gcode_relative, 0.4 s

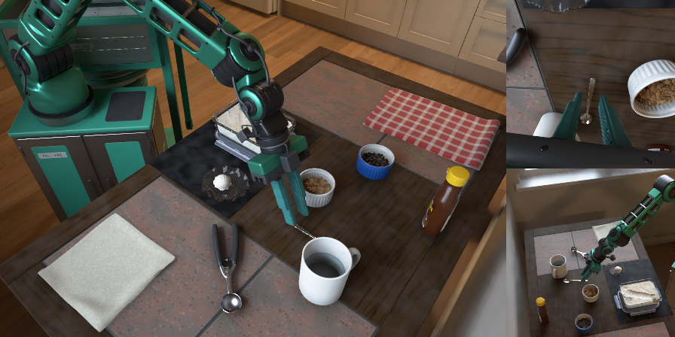R 729 557 800, 36 27 -89, -60 80 0, 30. Camera 1277 411 1506, -70 6 -71, 9 100 0

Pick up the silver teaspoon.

G91 G1 X10.9 Y7.3 Z-18.6 A-0.2 B-0.1 C0.0 S27.5
